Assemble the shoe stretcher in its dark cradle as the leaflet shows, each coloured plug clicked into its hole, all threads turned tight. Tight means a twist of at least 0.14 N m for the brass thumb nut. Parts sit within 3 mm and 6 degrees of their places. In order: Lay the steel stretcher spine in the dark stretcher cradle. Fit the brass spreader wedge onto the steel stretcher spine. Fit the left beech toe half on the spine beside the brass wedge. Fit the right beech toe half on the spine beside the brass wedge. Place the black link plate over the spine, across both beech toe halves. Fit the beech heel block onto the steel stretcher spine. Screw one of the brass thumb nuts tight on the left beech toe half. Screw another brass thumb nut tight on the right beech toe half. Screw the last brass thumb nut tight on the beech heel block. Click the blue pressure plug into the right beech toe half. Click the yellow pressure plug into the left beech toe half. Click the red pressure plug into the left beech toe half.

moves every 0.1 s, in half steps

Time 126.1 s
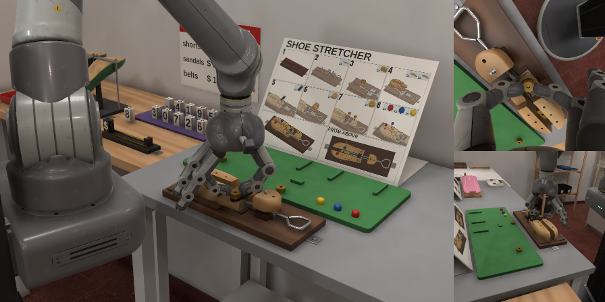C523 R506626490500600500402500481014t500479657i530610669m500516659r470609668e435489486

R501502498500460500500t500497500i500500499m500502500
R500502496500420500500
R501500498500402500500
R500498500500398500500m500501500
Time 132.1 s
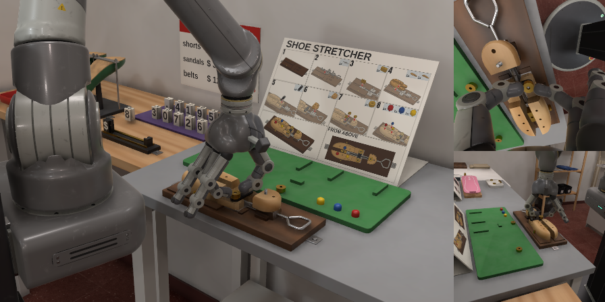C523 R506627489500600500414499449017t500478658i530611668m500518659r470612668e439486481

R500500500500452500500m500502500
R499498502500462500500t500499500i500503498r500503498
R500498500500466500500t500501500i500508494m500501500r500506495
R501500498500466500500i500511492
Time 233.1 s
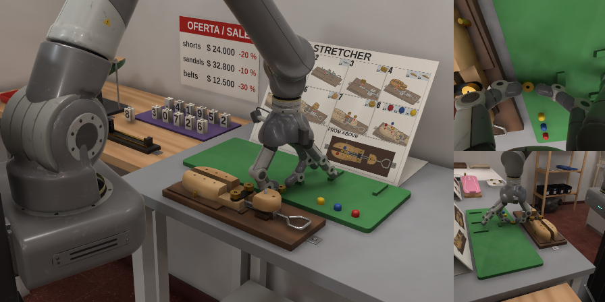C523 R532633510500600499582501557019t500478658i530624657m500519660r470625657e473492479

R500502500m500495500
Rt500499500m500499500
Rt500501499i500497503m500497498r500498502
Ri500495505m500496497r500495504
Rt500503499i500493506m500495498r500493506
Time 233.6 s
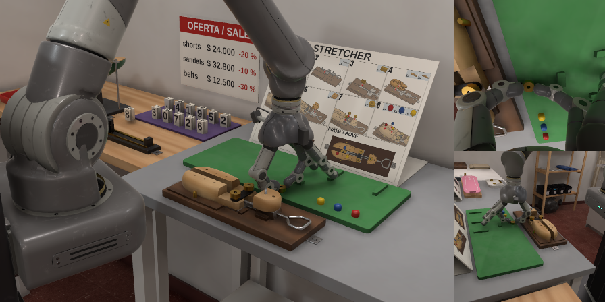C523 R532633510500600500582500557016t500478658i530623659m500517659r470623659e473492479

Ri500492506r500494505
Rt500503499i500495504m500496499r500493505
R500496500i500494504
R500486500i500493504r500495503
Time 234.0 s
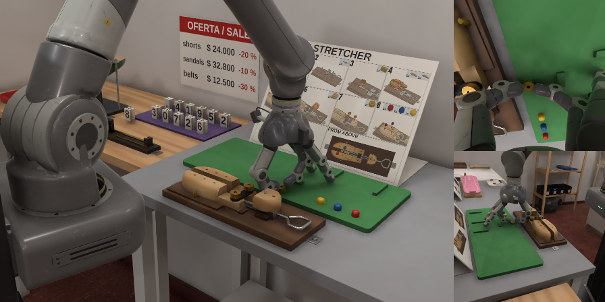C523 R532633510500600500582500557014t500479658i530615665m500516659r470614665e473492479

R500466500t500504499i500495503r500494504
R500442500t500504498i500494504m500495498r500493505
R494428487500492500500t500505498i500494504m500494498r500492505
R484424464500476500500i500492505m500493497r500492504
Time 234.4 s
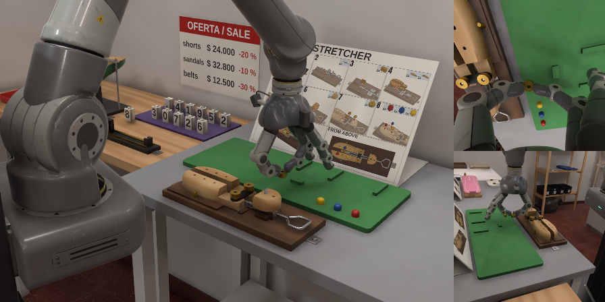C523 R532622509500600500581500559014t500479658i530607670m500517660r470607670e468487473

R474442439500460500500t500505497i500492504m500492496r500494504
R465472420499448502500i500493504r500493504
R462498417499444502500i500494503r500493503
R467514428499450502500i500495502r500496502
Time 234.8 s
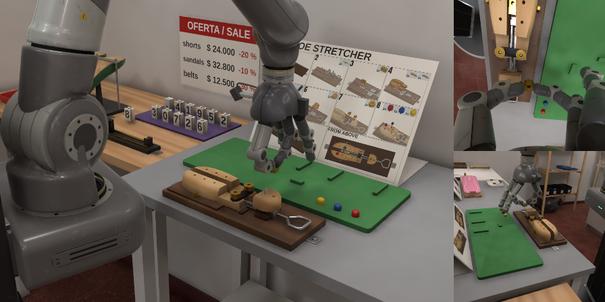C523 R525614494500600501555499584014t500480658i530599675m500517660r470599675e461479457

R475518445497462501500r500497501
R484516464497476501500
R493510481499488502500
R497504493500496500500
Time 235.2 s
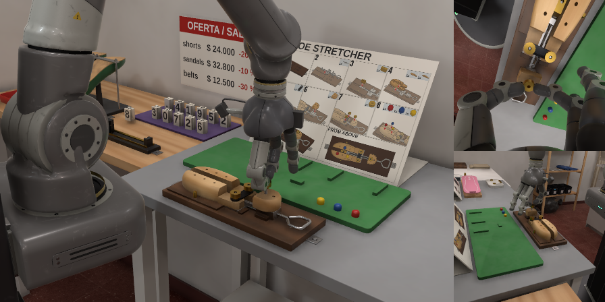C523 R521617485500600500536500593014t500480658i530595676m500517660r470596676e460478453

hold
hold
R500500500i500499501r500499500
hold
R502502501
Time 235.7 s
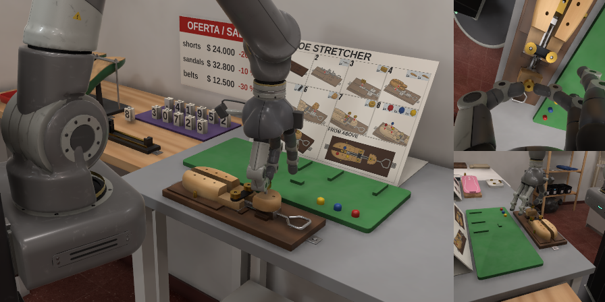C523 R521618485500600500536500593014t500480658i530595676m500517660r470595676e459478453

R502504504
R501506503
R500506500
R500508500
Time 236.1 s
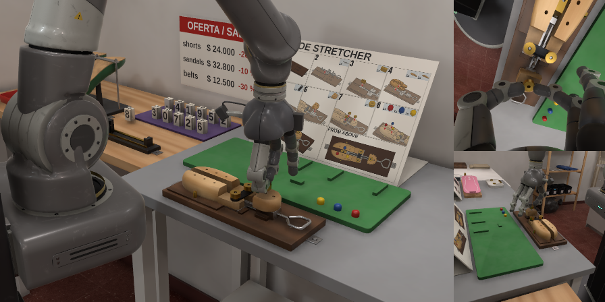C523 R522619485500600500536500593014t500480658i530594677m500517660r470594676e460479454

R500508500
R500508500
hold
R500504500
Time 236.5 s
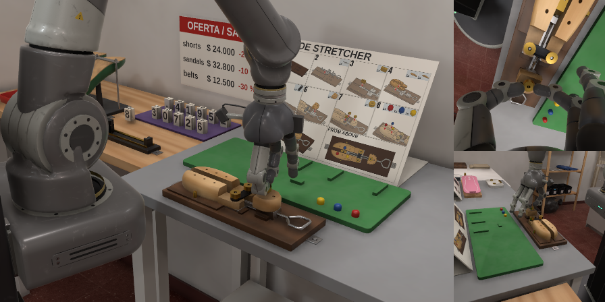C523 R522620485500600500536500593014t500479657i530594677m500517660r470594676e461479455

R500500500
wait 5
R500502500500502500500
R500502500500512500500
R500502500500546500500
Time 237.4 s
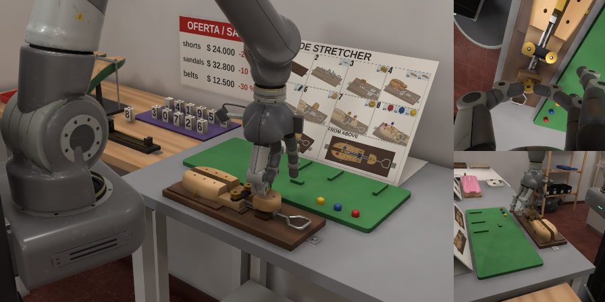C523 R522620485500600500540500592014t500479658i530594677m500517660r470594676e461479455

R500502500500584500500
R500502500500600500500
R500502500500604500500
R500502500500604500500
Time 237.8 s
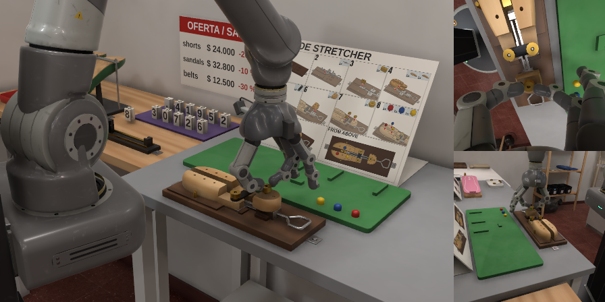C523 R522620485500600500589500545014t500479658i530594677m500517660r470594676e460479457

R501502498500602500500
R499502497500602500500
R498502499500604500500
R498502499500604500500
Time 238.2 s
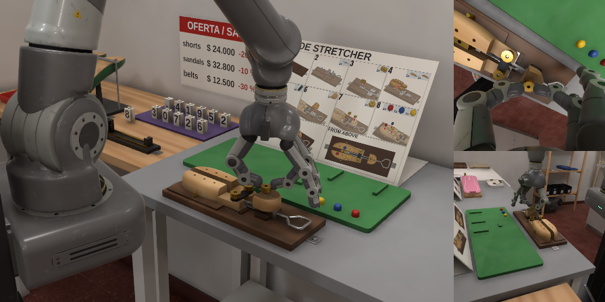C523 R522620485500600500595500469014t500479658i530594677m500517660r470594676e459479459

R498502499500606500500e488504523
R498502499500608500500
R498502499500608500500
R498502499500608500500
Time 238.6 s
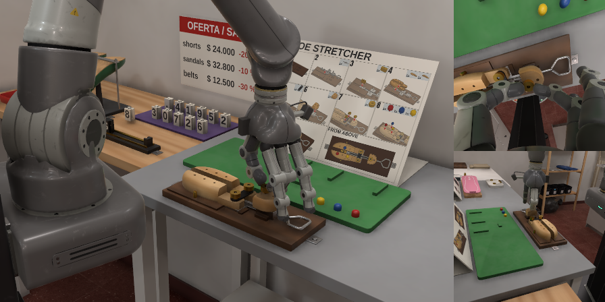C523 R522620485500600500542500409014t500479658i530594677m500517660r470594676e456480463

R497502501500606500500
R497502501500606500500
R497502501499608502500
R497502501499608502500
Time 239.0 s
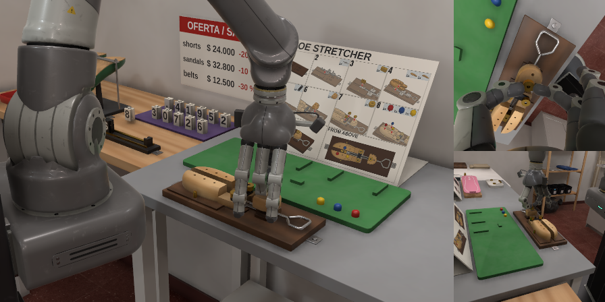C523 R521620485500600500462500407014t500479658i530594677m500517660r470594676e453482469

R497504501498606499500t500505498m500493497e475518548
R497502501498572499500t500502499m500497499
Rt500499500m500501500
R498502499500472500500t500498500m500502500
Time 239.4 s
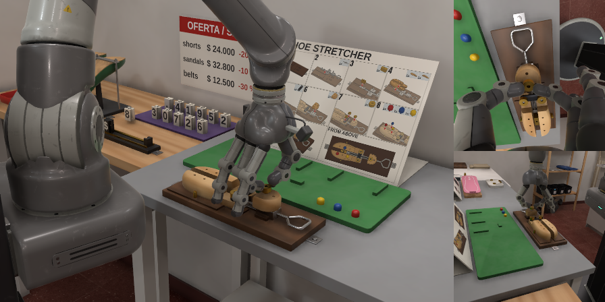C523 R521620485500600500420500439014t500479658i530594677m500516660r470594676e449484475

R501502498500424500500t500497500m500503500
R501502498500400500500
R501502498500394500500i500502499m500502500r500502499
R500500500500394500500t500500501i500511494r500511495
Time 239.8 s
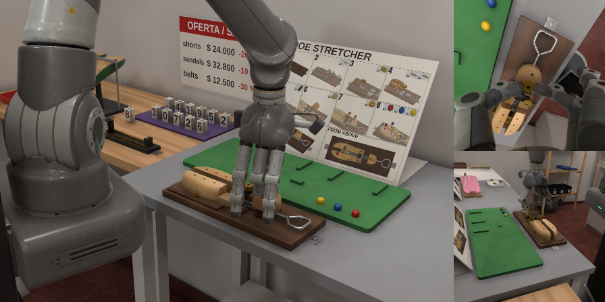C523 R521621485500600500477500403019t500477658i530594676m500519660r470595676e453481468

R502498501500394500500t500501500i500517491r500517491
R503498499499394502500i500517490m500501500r500521488
R502500501499394502500i500516489r500518488
R502500501502394501500i500514489r500513490
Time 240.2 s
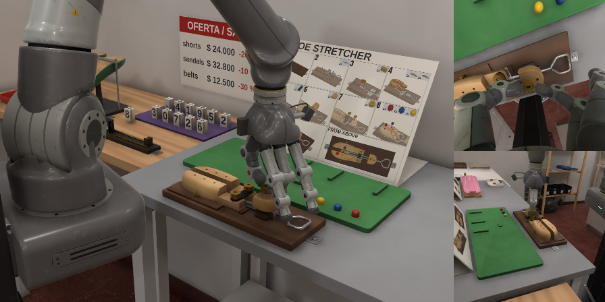C523 R522620485500600499555499417020t500477658i530613666m500520660r470616664e457480463

R502500501502394501500i500511491r500508493
R500500500500394500500
R502498501500398500500i500504497
R499498502500400500500
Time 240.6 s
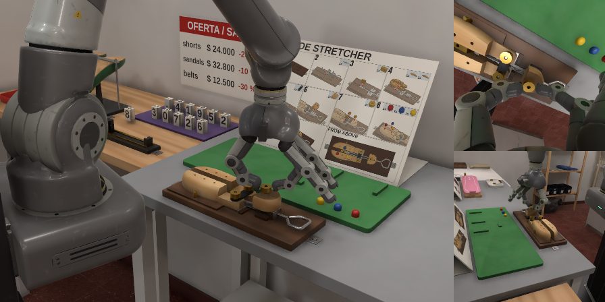C523 R522620485500600500598500483020t500477658i530624657m500520660r470624658e459479459

R499500502500398500500
R500502500500398500500
R500500500500400500500
R499500502499400502500
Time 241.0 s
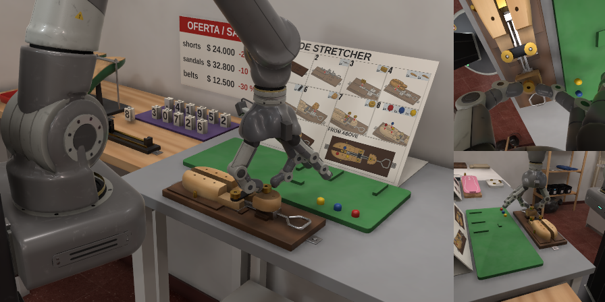C523 R522620485501600500582500557020t500477658i530625657m500520660r470624657e460479456

R499500502499398502500
R500500500500416500500t500505500m500495500
R500498500502458501500t500500501
R500500500500508500500
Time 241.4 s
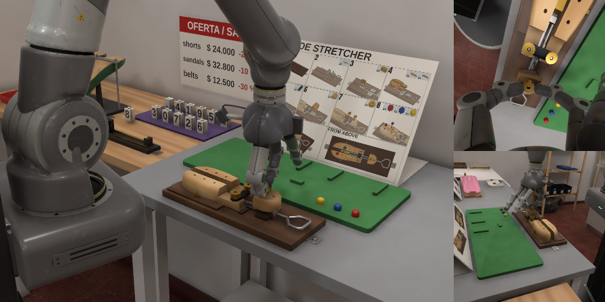C523 R521620485500600500537500593016t500479658i530625657m500518660r470624657e462479454

R502500501500558500500t500500499m500500499
R501500498500592500500t500503498i500496503m500498498r500497503
R501502498500604500500i500493506r500493506e491502518
R501502498500602500500i500493506m500497499
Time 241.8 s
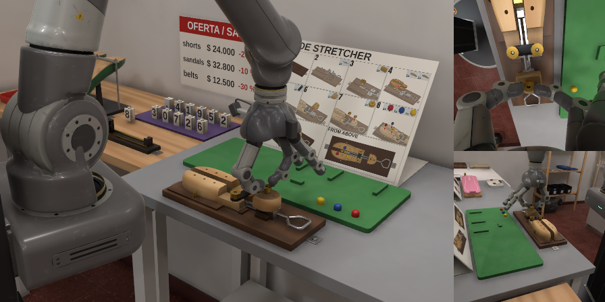C523 R522620485500600500583500556015t500479657i530622659m500517659r470622659e460479456

R500502500500602500500t500503499i500492506m500497499r500493505
R501500498500602500500i500492506r500494505
R501500498500600500500i500492505r500493505
R498502499500602500500i500493504r500494504
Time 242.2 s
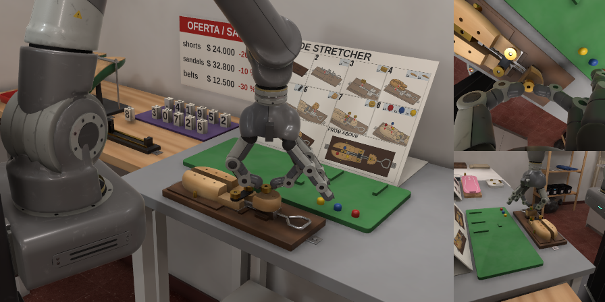C523 R522620485500600500598500482014t500480657i530613666m500516659r470614666e459480459

R498502499500604500500t500503499i500494504m500496499r500498501
R498502499500606500500t500504499i500494504m500495499r500496502
R498502499500606500500i500494504r500493504
R498502499500606500500t500505498i500492505m500494498r500492505e486504527
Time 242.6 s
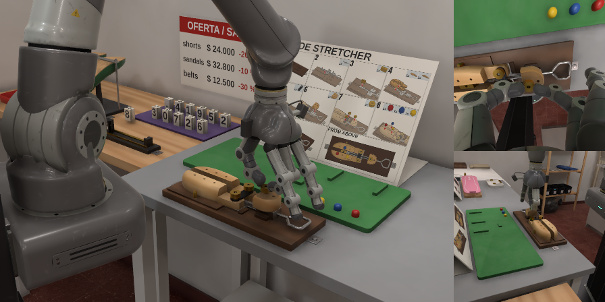C523 R522620485500600501554500416013t500480657i530605671m500516659r470608669e457480462

R498502499498606499500i500492504m500493498r500492505
R498502499497606501500r500492504
R498502499500606500500
R497504501500608500500i500497501r500496502
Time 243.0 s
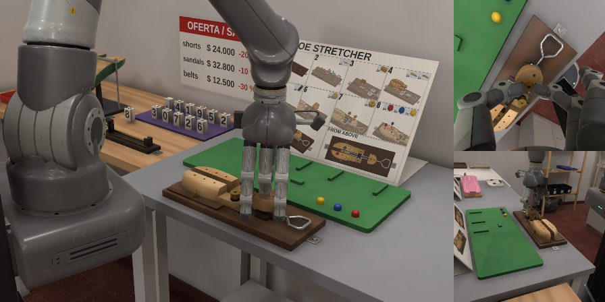C523 R521620485500600500476500403013t500480658i530597675m500516659r470598675e453481468

R497504501500608500500r500497501
R497504501500598500500
R497502501500560500500
R497502501499520502500
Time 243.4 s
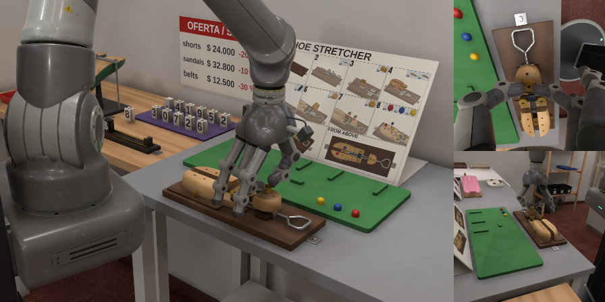C523 R521620485500600500420500439013t500480658i530595676m500516660r470595676e449484475

hold
hold
R498504499500496500500t500504498m500495498
R498504499500488500500t500501499m500498499
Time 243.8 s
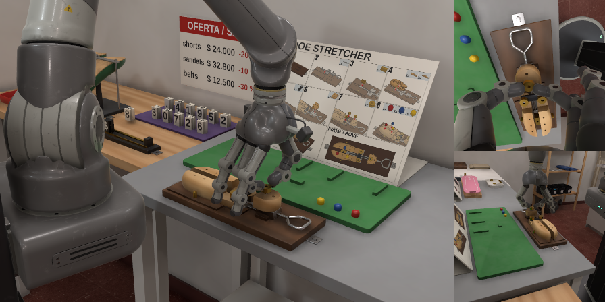C523 R521620485500600500420500440013t500480658i530595676m500516660r470595676e449484475

R498504499500452500500t500499500m500501500
R499504497500414500500t500498500m500502500
R499504497500396500500t500497500m500503500
R499502497500392500500
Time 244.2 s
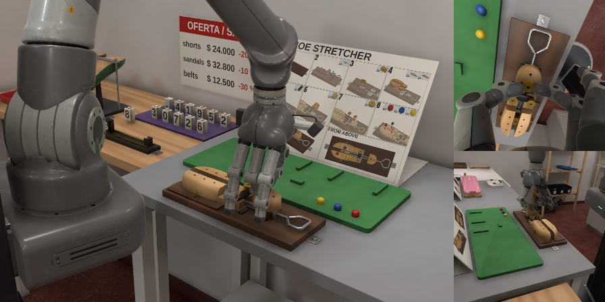C523 R521621484500600500462500407016t500478657i530595676m500518659r470595676e453482469

R498502499500392500500m500502500
R500500500500392500500t500499500
R502500501500394500500
R502500501500394500500
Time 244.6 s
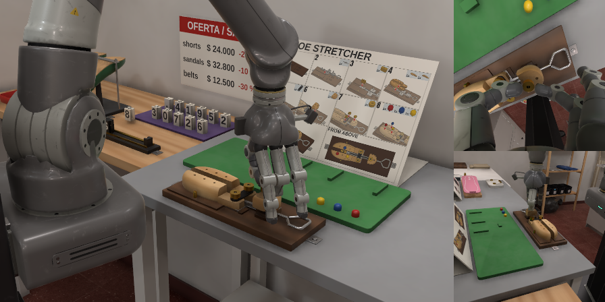C523 R521621484500600500543500410020t500477657i530595676m500519659r470595676e456480463

R502500501500394500500t500500501i500508496r500508496
R502498501500394500500i500515492m500501501r500515492
R502498501499396502500i500517491r500517491
R502500501499398502500t500501500i500516490r500516490
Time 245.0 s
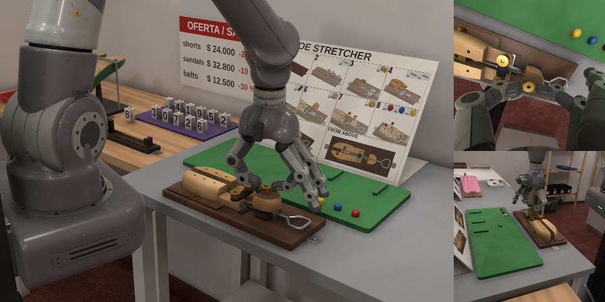C523 R522621485500600500595499469020t500476658i530608669m500520660r470608669e459479459

R502500501502398501500i500514490r500514490
R499500502502398501500i500511491r500511491
R497500501500398500500i500508493r500508493
R499500502500400500500
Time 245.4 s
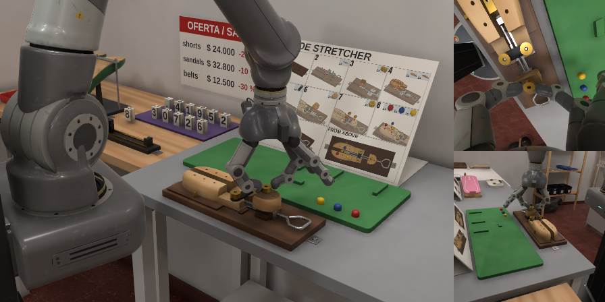C523 R522621485500600500589500546020t500477658i530622659m500520660r470622659e461479456

R500500500500400500500i500503498
R500500500500400500500t500501500m500499500r500502499
R500500500500426500500t500505500m500495500
hold
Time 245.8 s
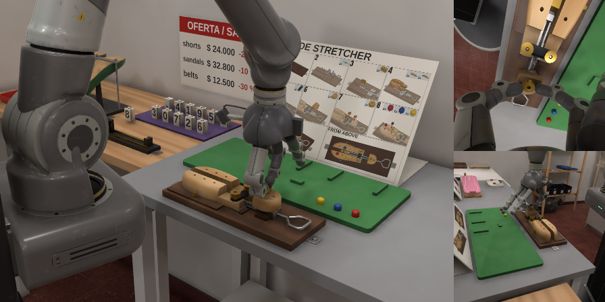C523 R522621485500600500539500592018t500478658i530625656m500519660r470626656e462479454

R500500500500524500500t500501500m500499500
R500500500500572500500t500501499i500499501m500498498r500499501
R500500500500598500500t500502498i500496503m500495497r500496504
R501500498500604500500i500494505r500494506e491502518
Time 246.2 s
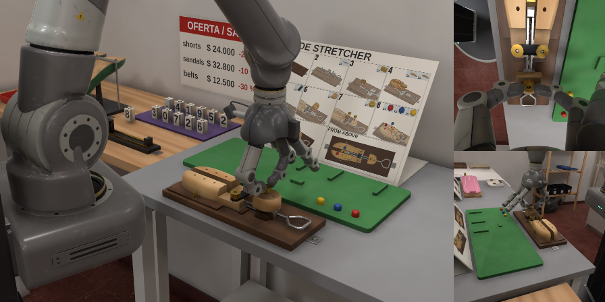C523 R522621485500600500574500567015t500479658i530624658m500518660r470624657e461479455

R501500498500602500500t500503498i500494505r500493506
R500502500500600500500t500503499i500492506r500494505
R501502498500602500500i500492506r500496503
R499502497500602500500
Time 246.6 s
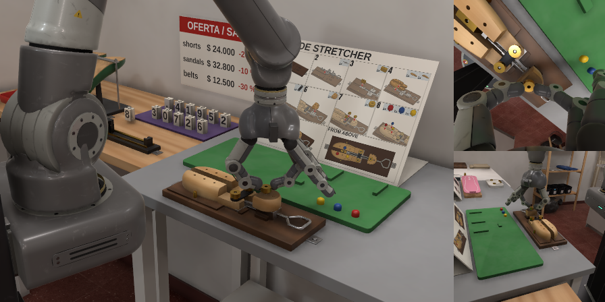C523 R522621485500600500600500495014t500479658i530615665m500517659r470615665e459479458

R499502497500602500500i500494504
R499502497500604500500
R499502497500606500500
R499502497500606500500
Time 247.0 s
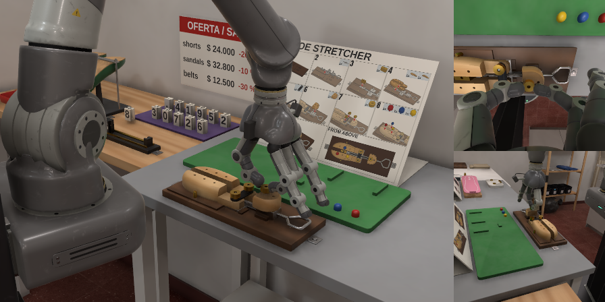C523 R522620485500600500566500425014t500479658i530609668m500517659r470612667e458480461

R499502497500606500500
R498502499500606500500e483508527
R498502499500606500500
R498502499500606500500
